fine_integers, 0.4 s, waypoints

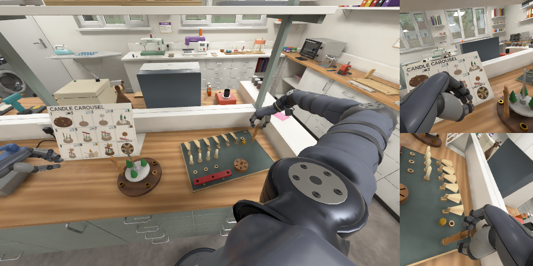R 337 -699 137, 0 0 -100, 89 46 0, 29, tips 15 26 125, 24 70 125, 7 69 125, -10 40 66, -21 39 59. L 685 152 212, -9 -62 -78, -69 60 -40, 5, tips 15 -37 125, 21 -57 126, 4 -57 126, -12 -57 122, -28 -60 109. Base. Head -41 43. Camera 113 -55 637, 55 -48 -68, -66 -75 0
33724,-69884,13693,-16331,-26819,43,2854,1500,2567,12476,2395,6959,12518,673,6882,12531,-975,4005,6596,-2136,3941,5939,68499,15208,21161,9588,-25101,8307,475,1502,-3705,12454,2096,-5664,12553,408,-5696,12556,-1246,-5748,12187,-2783,-5977,10929,0,0,0,-7225,7501

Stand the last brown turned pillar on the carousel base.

33757,-69883,13087,-16332,-26840,47,1426,1508,3375,12476,2395,6314,12519,673,6064,12532,-978,3997,6591,-2114,3894,5918,68483,15250,21164,9587,-25101,8310,525,1471,-3629,12507,2099,-5684,12560,409,-5715,12564,-1248,-5741,12188,-2775,-5897,10931,1,-1,-2,-7209,7508
